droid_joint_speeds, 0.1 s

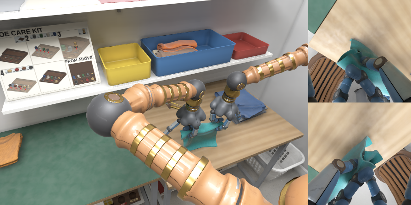R joints 29 105 -109 109 93 -62 -102, 649 -42 181, 9 6 -99, -100 2 -9, 15, tips 0 -14 181, 139 0 161, 1 20 184, 22 0 137. L joints 39 101 -106 111 91 -66 -111, 654 115 181, 9 -7 -99, 100 -3 9, 13, tips 0 14 181, 140 0 161, 0 -18 183, 23 0 138. Torso joints 342. Base. Camera 85 512 920, 72 -27 -64, -35 -94 1

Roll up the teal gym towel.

[-0.05, -0.14, -0.12, -0.14, -0.23, 0.11, -0.01, 1.00, 0.000, 0.000, 0.000, 0.000, 0.000, 0.000, 0.000, 0.000, 0.000, 0.000, 0.000, 0.000, -0.10, -0.13, -0.12, -0.20, -0.15, 0.09, -0.06, 1.00, 0.000, 0.000, 0.000, 0.000, 0.000, 0.000, 0.000, 0.000, 0.000, 0.000, 0.000, 0.000, 0.011, 0.000, 0.000, 0.00]
